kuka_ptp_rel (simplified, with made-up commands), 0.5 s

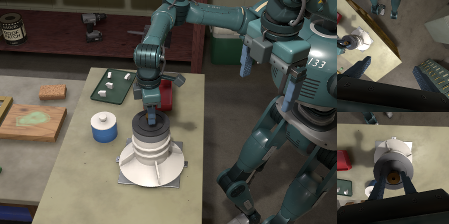R joints 104 27 -96 76 -77 94 -110, 535 -138 216, -1 1 -100, 36 93 0, 40. L joints 152 10 -144 44 154 -115 18, 463 198 532, 0 0 -100, 0 100 0, 110. Torso joints 406. Base. Camera 924 592 1002, -38 -62 -68, -86 51 1

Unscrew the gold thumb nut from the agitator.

R: PTP_REL {A1 1.72, A2 0.13, A3 -2.78, A4 0.28, A5 1.91, A6 -1.87, A7 58.78}
L: PTP_REL {A1 0.01, A2 0.00, A3 0.00, A4 0.09, A5 0.01, A6 0.06, A7 0.04}
